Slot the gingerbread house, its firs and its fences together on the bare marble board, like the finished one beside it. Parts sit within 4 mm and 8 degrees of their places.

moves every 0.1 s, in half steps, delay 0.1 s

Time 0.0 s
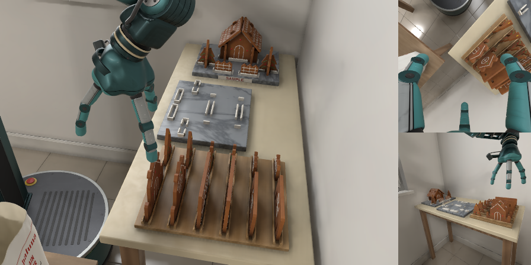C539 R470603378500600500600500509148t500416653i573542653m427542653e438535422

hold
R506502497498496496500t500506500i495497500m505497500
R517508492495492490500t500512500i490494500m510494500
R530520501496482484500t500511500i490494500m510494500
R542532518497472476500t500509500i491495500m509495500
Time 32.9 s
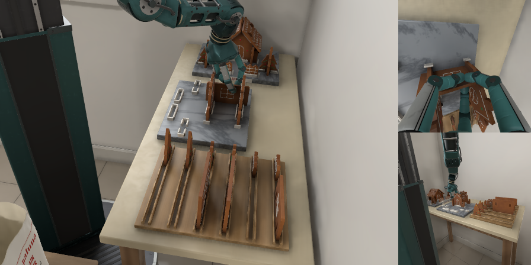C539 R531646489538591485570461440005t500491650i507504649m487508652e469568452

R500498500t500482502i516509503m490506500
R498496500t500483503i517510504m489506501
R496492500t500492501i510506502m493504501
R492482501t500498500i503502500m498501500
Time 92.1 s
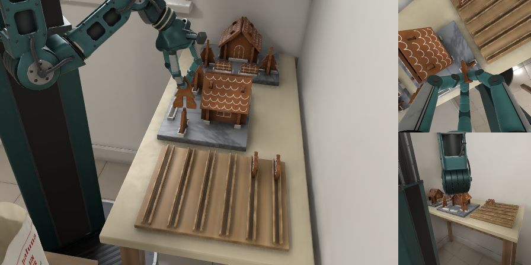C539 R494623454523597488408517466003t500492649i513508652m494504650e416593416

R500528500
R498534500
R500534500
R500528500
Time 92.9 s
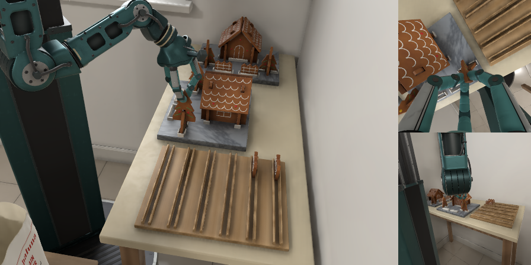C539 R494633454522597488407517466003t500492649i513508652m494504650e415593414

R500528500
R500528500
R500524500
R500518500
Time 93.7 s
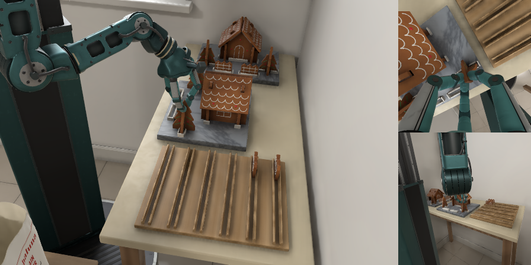C539 R494641454522597488407517466003t500492649i513508652m494504650e414593414

Rt500504497i486492491m509495493
Rt500491501i499500497m495503499
R500498500t500483503i508505500m485509502
R500496500t500482503i510506501m483510503
R498492500t500487502i509505502m485509503
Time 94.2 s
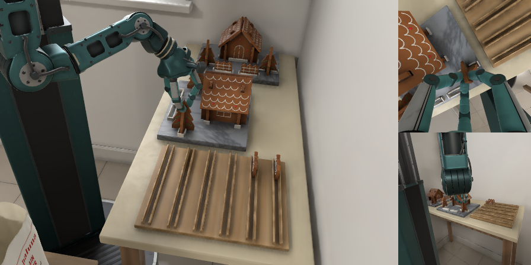C539 R494641454522597488407517466020t500480651i517510651m486508650e414593414

R494482501t500496500i504502501m494504501
R492468501m499501500
R494450501t500501500
R500442496500502502500
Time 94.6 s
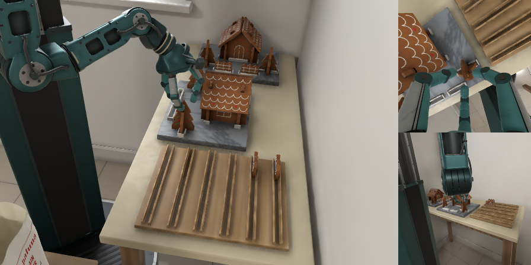C539 R493637455522597488407517466038t500473652i523513652m476514652e414593413

R529454487502510504500
R562480473503520506500
R596508458503532508500
R615528447505542512500
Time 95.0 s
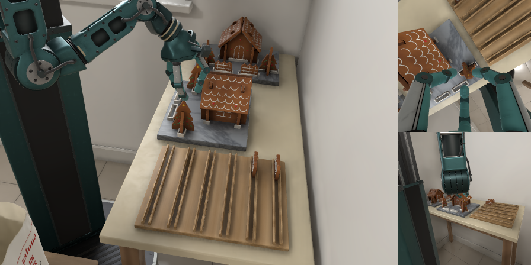C539 R498628452519597488405515473037t500473652i523513652m476514652e418593417

R622538439507548511500
R620542433505548512500
R617540427503536508500
R614536423502522504500
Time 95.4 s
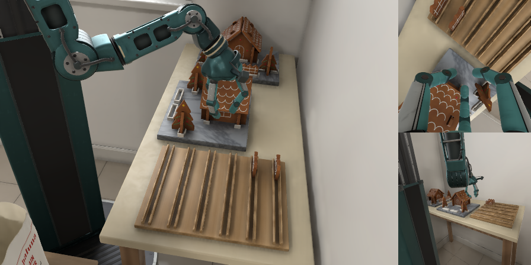C539 R521635440507599488400507504037t500473652i523513652m476514652e439591425

R610528418502510500500
R602522417
R583520427
R562520441
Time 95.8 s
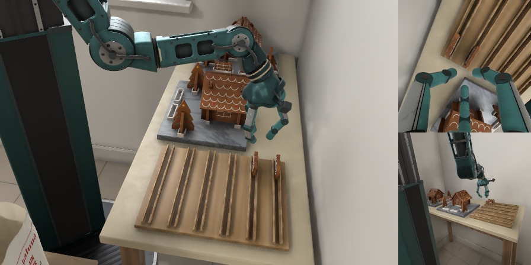C539 R546642421503599490401504515037t500473652i523513652m476514652e463581422

R536524464
R516526480
R503518494
R500506498
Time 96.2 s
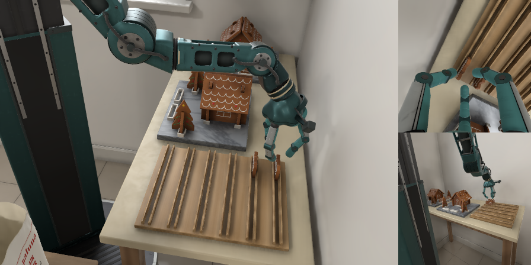C539 R552647414503599489401505514037t500473652i523513652m476514652e468577420

hold
hold
R500516500t500502500i498499500m502499500
R500532498t500504500i496498500m504498500
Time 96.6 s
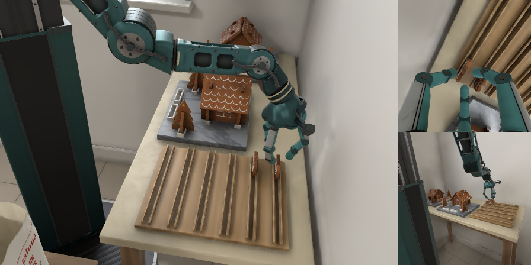C539 R552647414504599489401505514037t500473652i523513652m477514652e468577420

R500536496t500504500
R500526496498502500500t500504500i496498500m504498500
R498516498t500504500i496498500m504498500
R500508500500500500500t500504500i496498500m504498500
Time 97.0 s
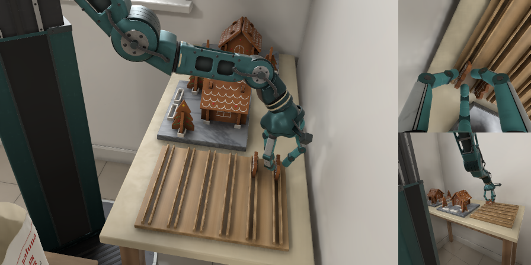C539 R552654414503599488401505515027t500478652i519511652m481511652e471576420

Rt500504500i496498500m504498500
Rt500504500i496498500m504498500
Rt500504500i496498500m504498500
Rt500504500i496498500m504498500
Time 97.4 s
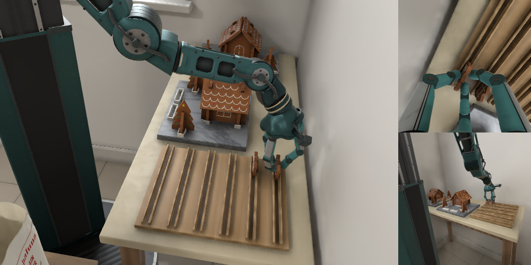C539 R552654414504599489401505515017t500484652i514508652m485509652e471576420

Rt500504500i496497500m504498500
Rt500499500m504497500
Rt500506497i492495496m508496496
R498498500t500513493i485491490m515491490
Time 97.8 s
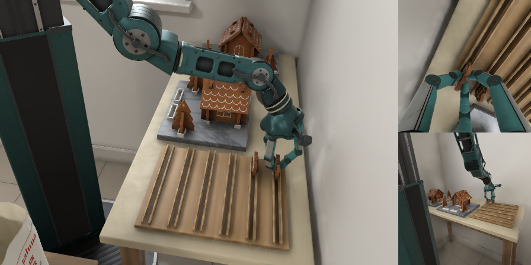C539 R552654414504599489401505515012t500485653i512507653m488507653e471576420

R500486500t500518490i481489486m519489486
R498468502
R493444509m515491489
R480428522
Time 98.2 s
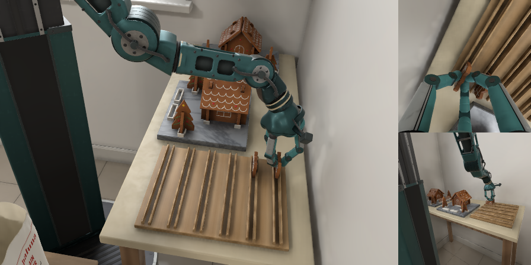C539 R552651414504599489401505515004t500485652i507504650m493504650e469577420

R461418546
R437422569
R421432585
R411444590
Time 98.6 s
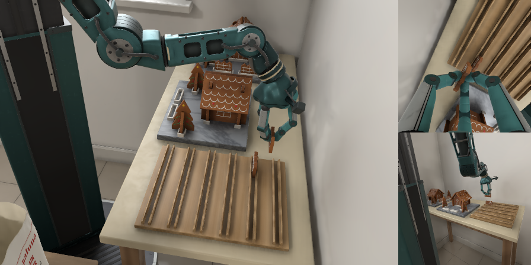C539 R545636422504599489401506515004t500485652i507504650m493504650e460583423

R407456590
R403464589
R399472589
R395478588500502502500
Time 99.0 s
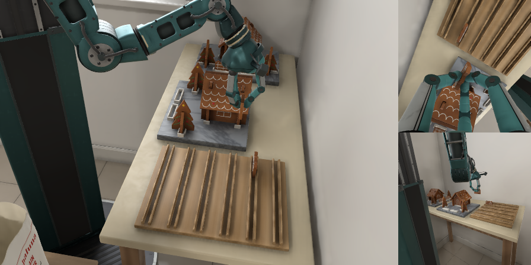C539 R526626441504599489401506515004t500485652i507504650m493504650e447588428

R393488586
R390500582
R392520578
R395540572
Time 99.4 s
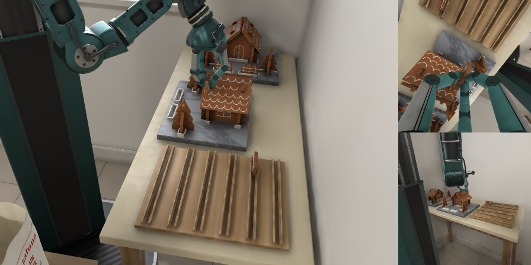C539 R502623460504599489401506515004t500485652i507504650m493504650e433591430

R413568556
R434588539
R460588522
R481572512
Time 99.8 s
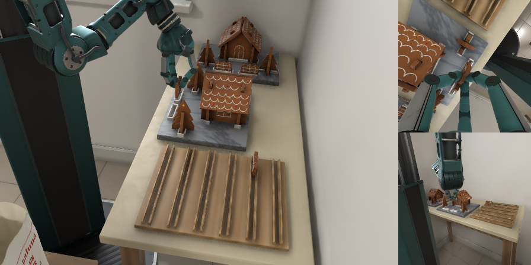C539 R487635470504599488401506515004t500485652i507504650m493504650e427592428

R494550505
R498534502
R500518500
hold
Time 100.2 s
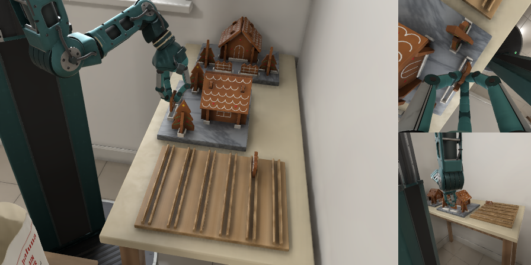C539 R484647471503599489401505515004t500485652i507504650m493504650e426592427

hold
hold
R498506498
R498512498
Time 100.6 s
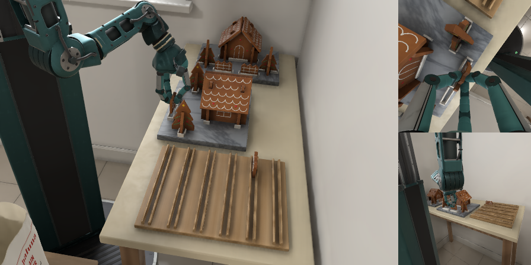C539 R484648471503599489401505515004t500485652i507504650m493504650e426593427

R498516498
R500514500
R500514500502500498500
R500514500
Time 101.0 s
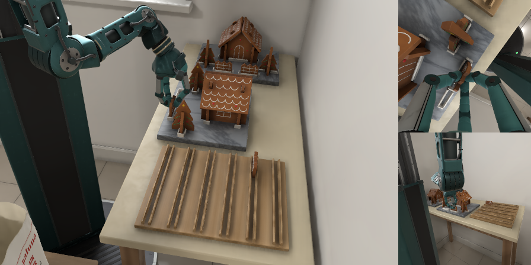C539 R484651471503599489401505515004t500485652i507504650m493504650e425593427

R500512500
R500506500
R500502500
R500502500
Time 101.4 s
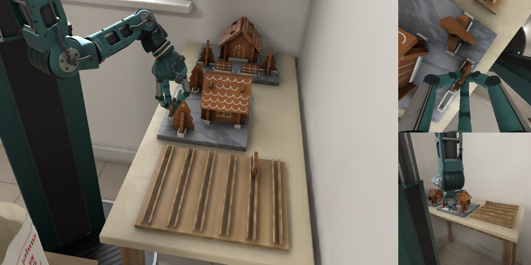C539 R484653471504599489401506515004t500485652i507504650m493504650e425593427

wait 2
R500500500t500515492i487493491m512493491
Rt500505496i498499497m501499497
Rt500493500i511506502m489507502
Rt500489501i516509503m484509504
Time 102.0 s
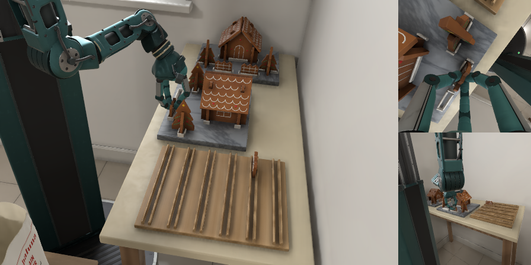C539 R484653471504599489401506515004t500485652i507504650m493504649e425593427

Rt500489501i517510503m483510504
R500498500t500494501i509505502m491505502
R500496500m497502500
R500492500
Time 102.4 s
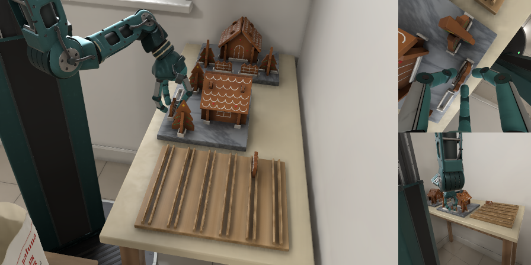C539 R484653471504599489401506515037t500473653i523513652m477513653e425593427

R500482502t500501500i499500500m501500500
R500470502
R504450504500502500500
R512434501500504502500
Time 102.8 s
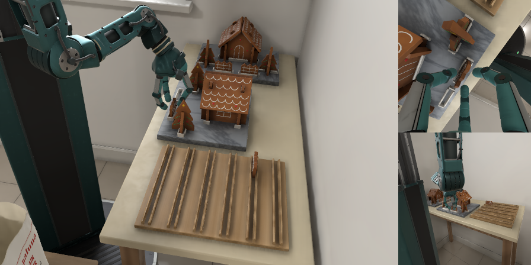C539 R484649471504599490401506515037t500474653i523513653m477513653e425593427

R538426484502518502500
R564430463506534503500
R588446440509550505500
R599462425511560505500
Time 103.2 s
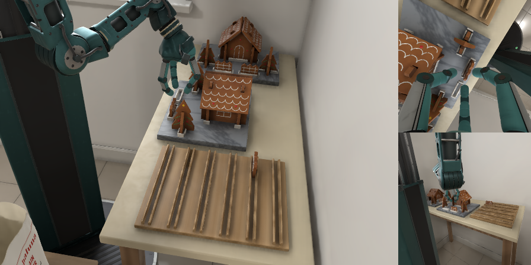C539 R493634467501600493405503532036t500474653i523513653m477513653e433591431

R601478415511566505500
R599490411511566505500
R594502405511566505500
R592510404511564505500
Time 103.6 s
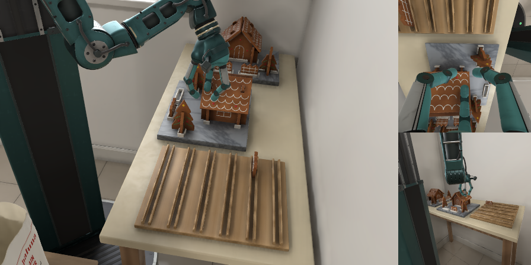C539 R511630452496600501425496566036t500474653i523513653m477513653e444588432

R588520400511560505500
R584528400508550503500
R576538401504532502500
R567544408
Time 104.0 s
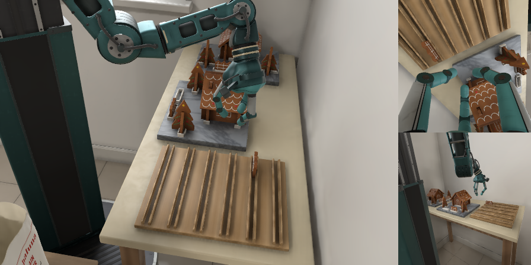C539 R531635429494599511462487592036t500474653i523513653m477513653e465579425

R550546426
R534546446
R521540470
R511532487
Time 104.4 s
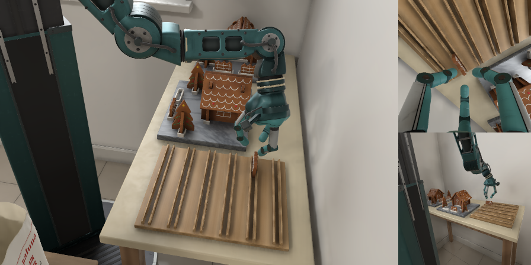C539 R540644415494599512465487593036t500474653i523513653m477513653e473574421

R504518498
hold
hold
hold
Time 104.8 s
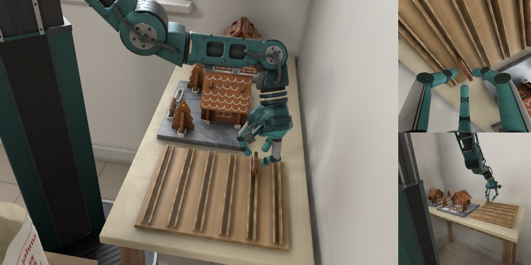C539 R541647414494599511464487593036t500474653i523513653m477513653e474573421

hold
R500516502500502500500t500504500i497498500m503498500
R502530504t500506500i495497500m505497500
R502534504t500506500i495497500
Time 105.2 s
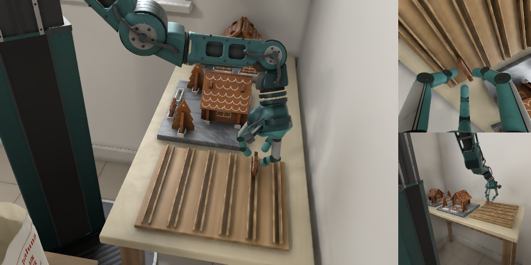C539 R541649415494599511465487593033t500476653i522513653m478513653e475572421

R502526502t500506500i495497500m505497500
R500516502t500506500i495497500m505497500
R500506500t500506500i495497500m505497500
R500502500t500506500i495497500m505497500
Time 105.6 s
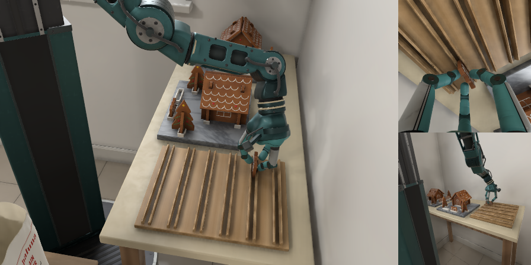C539 R542654415495599511465487593018t500484653i516509653m484509653e477570421

Rt500505500i494497500m505497500
Rt500502499i497498499m502499499
Rt500507496i490494494m508495495
Rt500513493i483490489m515492490
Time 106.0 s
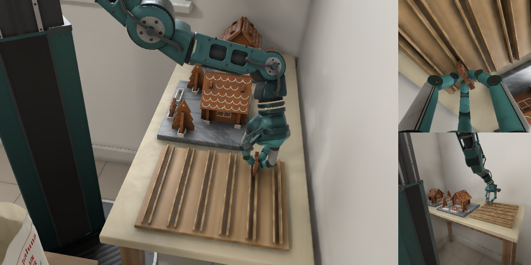C539 R542654415495599511465487593011t500487653i513508654m488507653e477570421

Rt500513492i482490488m515491490
Rt500514492i479488486m516491489
R500496500t500513492i478487485m515491489
R500484500
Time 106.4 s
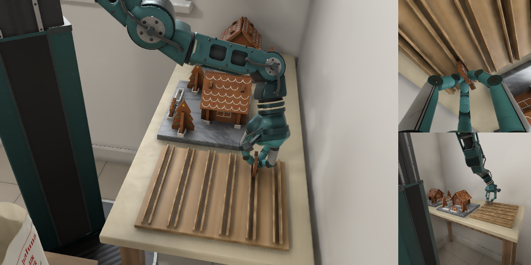C539 R542654415494599511465487593004t500492650i513507653m493504650e477570421

R498470500
R494448505
R485432510502500500500
R466424522506498497500
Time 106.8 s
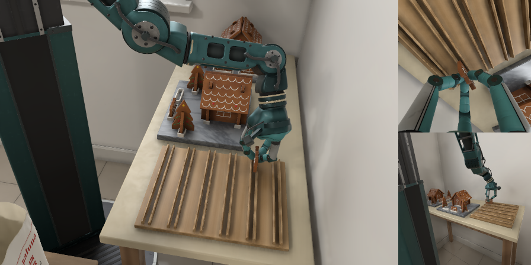C539 R541646416495599511465488593004t500492650i513507653m493504649e472575421

R447426532508496495500
R426432546508496495500
R414440558509496493500
R405452571511496491500
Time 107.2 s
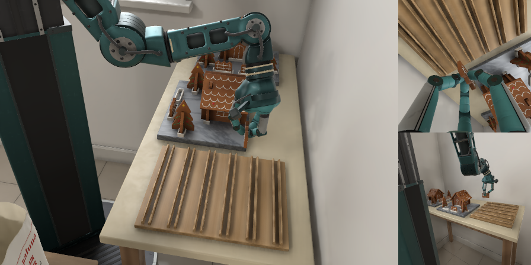C539 R529632423499599516463485591004t500492650i513507653m493504649e457584423

R402460581513496491500
R407470592513498491500
R416480601513498491500
R432494614511498493500
